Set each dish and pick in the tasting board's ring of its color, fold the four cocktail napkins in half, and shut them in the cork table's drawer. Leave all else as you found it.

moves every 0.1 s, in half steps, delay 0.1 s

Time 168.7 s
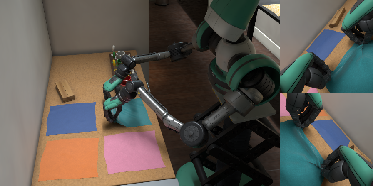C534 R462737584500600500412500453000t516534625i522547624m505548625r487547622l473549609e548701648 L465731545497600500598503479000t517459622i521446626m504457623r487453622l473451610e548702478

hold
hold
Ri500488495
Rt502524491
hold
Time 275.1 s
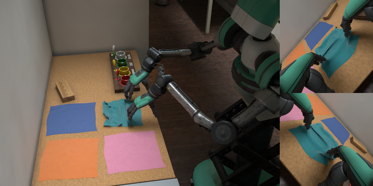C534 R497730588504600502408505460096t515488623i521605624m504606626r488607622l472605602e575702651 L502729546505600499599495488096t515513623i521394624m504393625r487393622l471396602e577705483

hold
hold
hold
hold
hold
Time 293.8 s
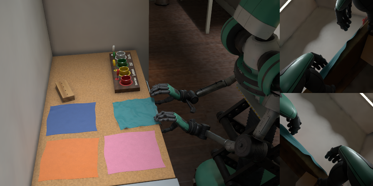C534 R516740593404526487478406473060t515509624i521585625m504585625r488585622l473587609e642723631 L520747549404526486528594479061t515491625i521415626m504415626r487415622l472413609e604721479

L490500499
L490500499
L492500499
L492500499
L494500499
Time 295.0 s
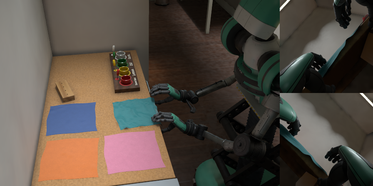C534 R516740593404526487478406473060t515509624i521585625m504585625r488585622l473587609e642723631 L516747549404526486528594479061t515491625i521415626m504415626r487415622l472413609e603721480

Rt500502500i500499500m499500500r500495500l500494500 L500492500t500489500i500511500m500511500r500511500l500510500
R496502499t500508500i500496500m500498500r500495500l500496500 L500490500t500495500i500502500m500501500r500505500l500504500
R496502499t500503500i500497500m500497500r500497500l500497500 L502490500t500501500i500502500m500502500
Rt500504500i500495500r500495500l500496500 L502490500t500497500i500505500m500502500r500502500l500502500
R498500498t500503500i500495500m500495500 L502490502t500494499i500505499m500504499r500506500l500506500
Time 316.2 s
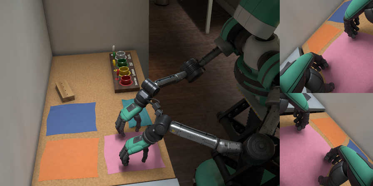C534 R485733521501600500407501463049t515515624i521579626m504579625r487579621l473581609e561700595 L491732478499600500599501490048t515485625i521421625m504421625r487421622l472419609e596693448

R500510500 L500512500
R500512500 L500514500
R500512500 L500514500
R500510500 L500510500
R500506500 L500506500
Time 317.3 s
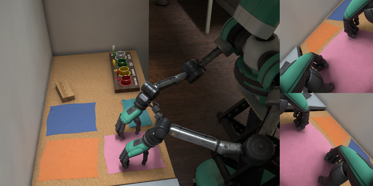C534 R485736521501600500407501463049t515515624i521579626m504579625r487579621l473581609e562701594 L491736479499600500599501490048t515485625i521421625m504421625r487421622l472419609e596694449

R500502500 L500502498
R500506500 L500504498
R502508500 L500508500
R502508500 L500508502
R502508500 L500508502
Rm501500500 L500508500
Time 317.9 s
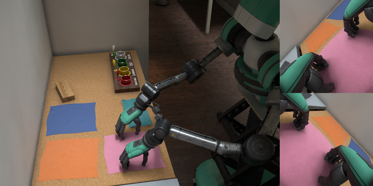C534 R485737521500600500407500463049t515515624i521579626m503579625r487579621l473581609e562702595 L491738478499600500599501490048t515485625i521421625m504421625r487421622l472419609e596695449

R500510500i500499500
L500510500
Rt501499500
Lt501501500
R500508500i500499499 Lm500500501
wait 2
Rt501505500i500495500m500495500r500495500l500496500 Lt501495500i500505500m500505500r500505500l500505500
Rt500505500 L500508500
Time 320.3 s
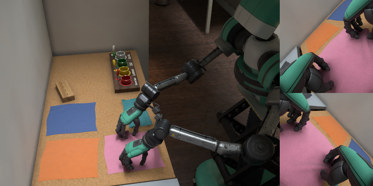C534 R485737520500600500407500463021t516535622i521565624m504577624r487569622l472571609e562701594 L491737479498600500599502490034t515479624i521436626m504423625r487443622l472439609e596695449

R502508502500500500500i500496499m500493499r500498500l500498500 Lt501481496i500513496m500506499r500495500l500497500
Rt500503500i500497500r500497500l500497500 Lt501486497m500505499r500500499l500501500
R504508503t500502500i500497500m500493500 L504508499t499509504i500496502m500499501r500504500l500502500
Rt500502500r500498500l500498500 Lt499508504i500497503r500506500l500505500
R502510500t500503500i500497500m500493500r500498500l500497500 Lt499506503l500505500
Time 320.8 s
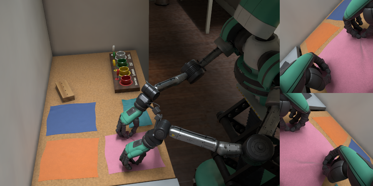C534 R485738520499600499407499463007t517544619i521559623m504574624r487566622l472569609e562702594 L491738479498600500599502490014t516464622i521444624m504426624r487438622l472436609e596695449

Rt500503499i500497499r500497500 Lt499500501i500502501r500506500l500505500
Rt500504499i500496499m500493499l501497500 Lt500498501i500504500r500506500l500505500
Rt500505498m500493499r500497500 Li500505500r500506500l500505500
Lt500496500i500503500r500506500l500505500
R504510503i500495499l500499500 Lt500495500i500500499r500506500l500506500
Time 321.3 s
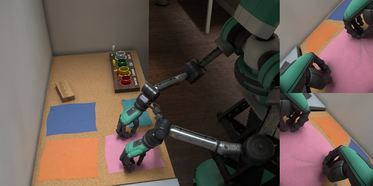C534 R485738520499600499407499463005t517545620i521558624m504571624r487563622l473565609e562702594 L491737479498600500599502490015t515466625i521446626m504425625r487447622l472444609e596695449

Rm500495500 Lt500495500i500500499l500506500
Rm500496500l500499500 Lt500495500l501505500
Rt500505498i499493498m500497500r500499500l500498500 Lt500496498i500503499m500502499r501490499l500496500
R502512500t501505499r500498500 L500510498t501489496i499508498m500505499r500490499l501491500
Rl500498500 Lt502482492i499512496m501507498
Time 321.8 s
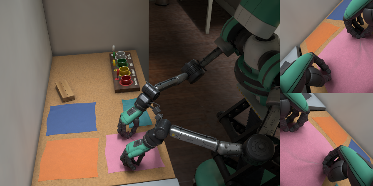C534 R485738520499600499407499463001t516546620i521559624m504564624r487561622l473563609e562702594 L491738479499600500599501490009t515460624i521447625m504426625r487448621l472448609e596695449

Rt501506498i500492498m500499500r500498500 Lt502481492
Rt501506498m500499500l500498500
Lm500501500
R498502500500500500500t501507497i500491497m500499500r500499500 L498502500t502503502i500500501m499499502r500501500l500503500
Rm500499500 Lt502501502i500502500m499501502r500504500l500506500
Rr500499500 Lt502499502i500503500m500502502
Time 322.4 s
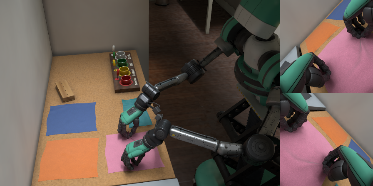C534 R485737520499600499407499463000t516546620i521559625m504563624r487559622l472561609e562702595 L491738479499600500599501490001t513457623i521450625m504432624r487442621l473441610e596695449

Ri499491497m500499500 Lt501495500i500503499m500504500r500504500l500506500
Rl500499500 Lt501494500i500504499m500505500r500504500l500506500
Li500503499m500508500r500502500l500503500
R500500500t500502500i500495499m500503501r500504501l499503501 L500502500t502509498i500495499m500505500r500492500l500490500
R500496500t499481505i500513502m500516503r500513502l498515502 L500500500t502516498i500485501m500497500r501489500l498481500
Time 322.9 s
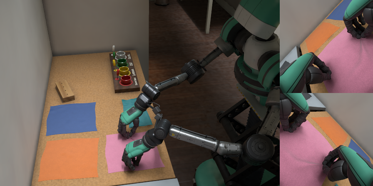C534 R485737520499600499407499463000t516546620i521559625m504562624r487558622l472560609e562702595 L491737479499600500599501490000t514458626i521449626m504437626r487448621l472450610e596695449

R500492500500500498500t499460505i500526502m500524502r500526502l499529500 L500496500500500502500t502528496i501481500m500489500r501485500l500478500
R500488500t499456503i500531501m500527501r500529500l501525498 L500490500t502524497i500476500m500484500r501484500l500481500
R500488500i500527499m500521499l502517497 L500488500502500502500t500519499i499480499m500483500r500482501l500483500
R500490502502500500500i500514498m500511499r500512498l502510497 L500490500t499514501i499480499m500482499r500479500l500482499
Rt500495499i500506499r500507499l500507497 L502494500t499515502i500482500m500482500r500483501l501482497
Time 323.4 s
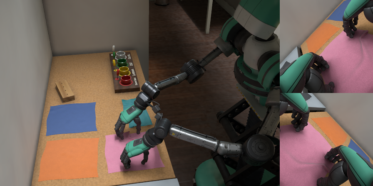C534 R485736520500600499407499463070t515504625i521589626m504591626r487588623l472589609e562701595 L491736479498600500599502490046t516486622i521424626m504424626r488427621l472423610e596695449

Rr500504499 Li500487500m500487500r500484500
Ll501494498
hold
L500500500m500499500
hold
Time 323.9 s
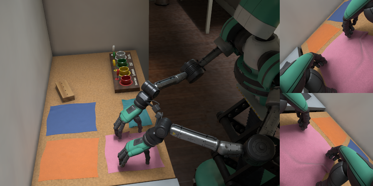C534 R485735521500600500407500463080t515499624i521595625m504595625r487595622l473592608e561701594 L491735479498600501599502490080t515501624i521406625m504406625r488405622l472405607e597694449

hold
R500500500t500504500i500497500m500497500r500497500l500495501
R498500500t500506500i500491500m500491500r500495500 L500500500
R496498499i500490500m500495500r500495500 L500502500
R494498499t500505500i500496500m500495500r500495500l499501499 L500504500
R494502499500500498500t500501500m500499500r500494500 L500504500
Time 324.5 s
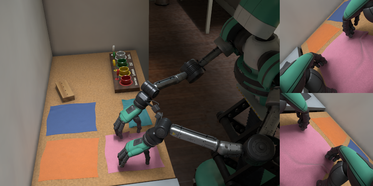C534 R484735520500600500407500463067t515505624i521586625m504588625r487590622l474584611e561701594 L491736478498600501599502490080t515501624i521406625m504406625r488405622l472404607e596694449

R496504499t500507500i500498500m500497500 L498504500
R500504500t500502500i500498500r500498500l499505499
R500504500t500505500l499503499
R500504500t500499500m500499500 L500500502
Rt500499500m500499500l500499500
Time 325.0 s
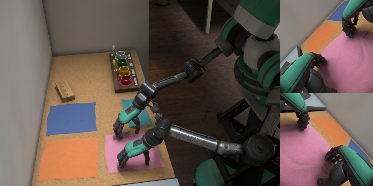C534 R483736520501600500407501463060t515510624i521585626m504585625r487585622l473585610e561700593 L491736478498600500599502490080t515501624i521406625m504406625r488405622l472404607e596695449

R502500500t500499500l500503499
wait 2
R500500500
Rl499503499
R500502500 L500502500
R500504500 L500504500
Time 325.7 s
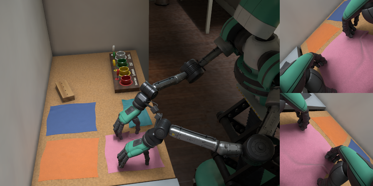C534 R484736520501600500407501463061t515509624i521585626m504585625r487585622l474584611e561700593 L491736479498600501599502490080t515501624i521406625m504406625r488405622l472404607e596695449

R500506500 L502508500
R500508500 L502508500
R502508500 L500508500
R502510500 L500508500
hold
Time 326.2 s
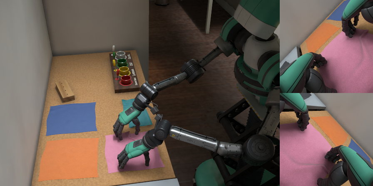C534 R483737520500600500407500463060t515509624i521585625m504585625r487585622l474583611e561701593 L491738479498600501599502490080t515501624i521406625m504406625r488405622l472404607e596695449

L500508498
L500510498
Lm501499500
hold
R500512500
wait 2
Rt500503500i500497500m500497500r500497500l499505498 Lt500496500i500503500m500503500r500502500
Rt500505500i500495500m500495500r500495500l499503498 Lt500494500i500505500m500505500r500504500l500502501
R502510500 L500508500500500498500i500505500
Ri500495500r500495500l499502499 Lt500493500i500505500m500505500r500504500l500503501
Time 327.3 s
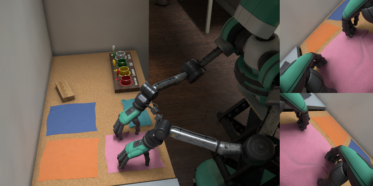C534 R483737520500600500407500463059t515509624i521583625m504584625r487583622l473584611e561700593 L491738479498600500599502490079t515501624i521408625m504406625r488407622l472404607e596695449

Rt501506500i500495500m500495500r500495500l499503498 L500510500t500492500i500505500r500504500l500504502
Rr500495500l499503498 Lt500493501i500505500m500506501r500504500
Ri500495500m500495500r500495500l499508498 Lt500492501i500505500r500504500l500507501
R500510500i500495500m500495500r500495500 L500510500t500497500i500505500r500504500l500505501
Rt501506500i500495500m500495500r500495500 L500510500t500499500i500505500m500501500r500504500l500502500
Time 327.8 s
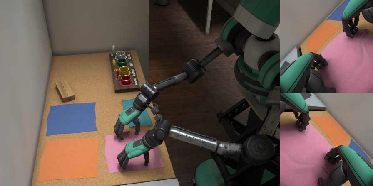C534 R484737520500600500407500463054t514510624i521579626m504580625r487576622l473584611e561701593 L491738479498600500599502490071t515497624i521415625m504407625r488413622l472412609e596695450

R500512500i500495500m500495500r500495500 Li500505500r500505500
Ri500494500m500495500r500495500 Li500505500r500505500l499497498
Rt500506500m500495500r500495500 Li500505500m501500500r500505500l499497498
R502510500t501501500i500494500m500495500r500495500 Li500505500r500505500l499497498
Ri500493499m500494500r500495500 Lr500505500l499492498
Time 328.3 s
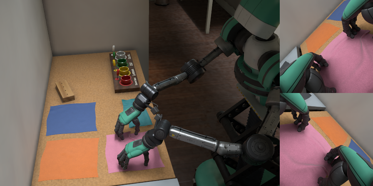C534 R483737520500600500407500463049t514512624i521577626m504575626r487568622l472590609e561701593 L490738479498600501599502490068t514497624i521420625m504408625r488420622l473417611e596695450

Ri500493499r500495500 L502510500i500505500r500505500
R502512500i500493499m500497499r500495500 Lr500506500
Ri500495500m500499499r500495500 L502510500r500506500
R502510500i500496500r500495500 Lr500506500
Rt501501500i500496500r500495500 Lt501491500i500504499m500502500r500492500
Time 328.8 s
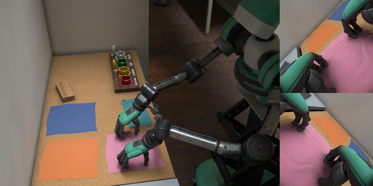C534 R483737520500600500407500463044t514512624i521568625m504572625r488561622l472590609e561700593 L490738479498600501599502490068t514497624i521420626m504408625r488428622l472410609e596695450

Ri500495500r500495500 Lt501483500i500508499m500504500
Rr500495500 L502512500t502475499i500511499m500506500l500501500
R502512500i500494500r500495500 L500510500t502476499i500510499m500508500r500498499
Ri500493499r500495500 Lt502478498i500508499m500509500r500503500
Ri500494499r500494500 L498510500t502480497i500508499m500510500r500506500l500502500
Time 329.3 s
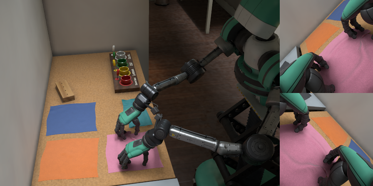C534 R483737520499600500407499463042t515512624i521567626m504572625r488553622l472590609e561700593 L491738479499600500599501490050t514486624i521430624m504411625r488420622l472411609e596695450

Rt501510500i500493498m500499500r500511500 Lt502484497i500508499m500510500r500508500
R504512501t501518498i500490497m500497499 Lt501490498i500508499m500511500r500508500
R504512501t502524496i500487496m501495499l500499500 L502510500t500493498i500507499m500511499r500507500l500502500
R500510500t502523496i500490497m501495499r500504500 L502510500t500495499i500506499m500512499r500506500
Rt502520496i500494498m500495499r500499500 Lt500495499i500505499m500510499r500505500
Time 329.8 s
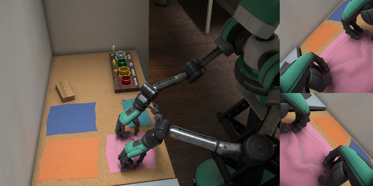C534 R484737520501600500407500463030t514519624i521557623m504570624r488561622l472590609e561700593 L490738479498600501599502490018t516464621i520442623m504420625r488431622l472413609e596695450

Rt500494502i500506503m500501502r500497500l500498500 Lt500496499m500509499r500504500l500501500
Ri500504503m500499502r500494500l500494500 L504510499t500496499i500503500m500508499r500504500l500501500
R502506500m500499502r500494500 Lt500496499i500504500m500508500
R502510502i501499502m500497501r500494500l500495500 Lt500496499i500505499m500507500r500503500l500501500
Ri501498501m500496501r500494500l500494500 L503512496t500495499i500505499r500503500l500501500
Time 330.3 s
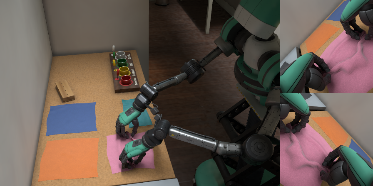C534 R483737519500600500407500463017t516528623i520555624m504565625r488557622l472584609e561700592 L490738480498600501599503490009t516460620i521446623m504428624r488437622l472416609e596696450

Ri500497501m500496500r500494500l500494500 Lt500494498i500506498m501507499l500501500
Ri500495500m500495500r500494499l501494500 Lr500502500l500501500
Ri500495499m500499499r500495499l501494500 Lt500493498i499506498m500507499r500502500l500501500
Rt500502500m500499500r500501500l500494500 Lm500506499l500501500
Rt500511498i499494497m500498499r500502500l500490500 Li499507498l500501500
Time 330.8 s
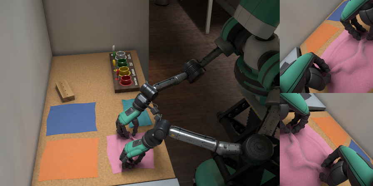C534 R483737519500600500407499463017t516524624i521552626m504560625r487548621l473575609e561700593 L490738480497600501599503490007t516460621i521446624m504430624r488441622l472417609e596696450

R502512500t501518496i499492497m500496499l500486500 Lt501492497m500505499r500501500l500501500
Rt502520495i499492497m500495498l500483500 L503512496t501492497i500508498m500504500r500502500l500501500
Rt502519495i499493498m500496499l500485500 Lt501492497i500509497l500501500
Rt502516495i499492497m500496499r500498500l501490500 Ll500501500
Ri499490496m500496500l501494500 Lt501490497i499510497m500503500r500502500l500501500
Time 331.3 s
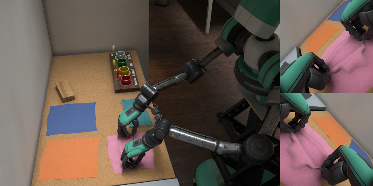C534 R484738519500600500407500463004t515533623i520547624m504557624r487550621l472556609e561700592 L490738480498600501599503490003t516460621i521447625m504436624r488443622l472419609e596696450

Rt503515495i500489495m500496499r500497500l501496500 Ll500501500
Rt503516495m500496499 Lm500503499l500501500
Rm500496499 Lt501488496i500511496m500503499r500502500l500501500
Rt502516495m500495499 Ll500501500
Rt502517495 Ll500502500
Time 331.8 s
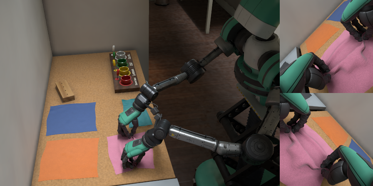C534 R483737519500600500407500463001t515534623i524547624m504555624r487547622l473549609e561700592 L490738480498600501599503490003t516460622i521447625m504438624r488445622l472420609e596696450

Lm500502500r500501500
Rm501495498 Lt501487495i498512496m500502500
Ll500502500
R500510500e497498506 L502512498m500502499r500501500
R500506500e493494509 L502508498i499512495m500502499
R500502502e490492511 L502504498t501486495r500502500l501502500
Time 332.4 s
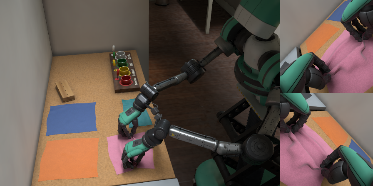C534 R484737519500600500407500463001t515535623i525547625m504554625r487547621l473549609e561700593 L490738480498600501599502490002t516460623i521448626m504440624r488447622l472423609e596695450

R500494502e493492507 L502498498
R500488502 L502490498498500498500
R500480500t502517494 L500480498i498513495m500502500l500501500
R500474500 L500472500
R500470500 L500470500t502487495
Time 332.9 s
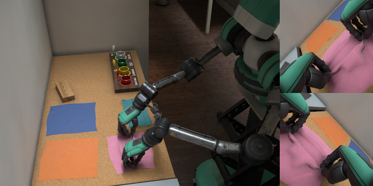C534 R484735520501600500407501463000t515535623i525547625m505554625r487547621l473549609e559698594 L490736479499600500599501490000t515459622i522447626m504441623r488449622l473425609e595695450

R500470500500500498500 L500470500t502486495i499514495m501502500l500501500
R500470500 L500470500r500501500
R500470500 L498468500
R500470502m500494498 L498468500t502484494i499515494m500502499r500502500l500501500
R498470502 L498468500
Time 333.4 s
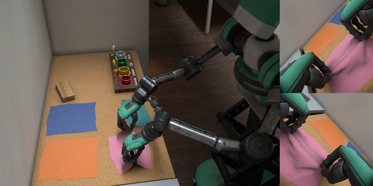C534 R483728519501600500407501463000t515535623i525547625m505554625r487547621l473549609e558696594 L490728479499600500599501490000t515460623i521448626m505442624r488450622l473426609e594692449

R498470500 L500468500
R500470500 L498468500t503485494m500502499l500501500
R500468500 L498468500
R500468502 L500470500500502498500l500501500
R498470500 L500468500l500501500
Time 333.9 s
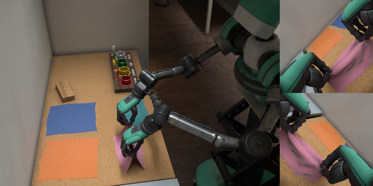C534 R483720520501600500407501463000t515535623i525547625m504553625r487547621l473549609e556693593 L490720479499600500599501490000t514458623i523448626m504443624r488451622l472427609e593690449

R500472500 L498470500
R500474500 L498474500l500501500
R500478500 L500478498
R500484500 L500484498l500501500
R500490500 L500490500l500501500
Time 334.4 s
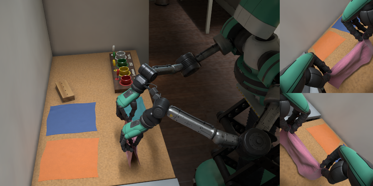C534 R483714520501600500407501463000t515535623i525547625m504553625r487547621l473549609e555691593 L489713479500600500599500489000t514458623i523448626m504443624r488451622l472428609e591688449

R500494500 L500494500
Ll500501500
hold
Ll500501500
hold
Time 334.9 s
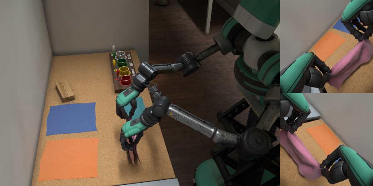C534 R483712520501600500407501463000t515535623i525547625m504553625r487547621l473549609e555690592 L489712479500600500599500489000t514458623i523448626m504443624r488451622l472430609e590687449

Ll500501500
hold
Ll500501500
hold
Ll500501500
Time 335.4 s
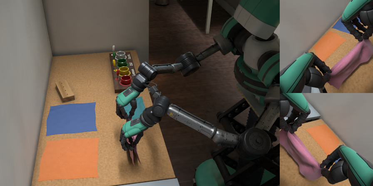C534 R483712519501600500407501463000t515535623i525547625m504553625r487547621l473549609e555690592 L489712479500600500599500489000t514458623i523448626m504443624r488451622l472431609e590687449

hold
Ll501501500
R502500502 L502500500
R504504503500500502500 L504504501500500502500l500501500
R508510501499500504500 L508510501l500501500
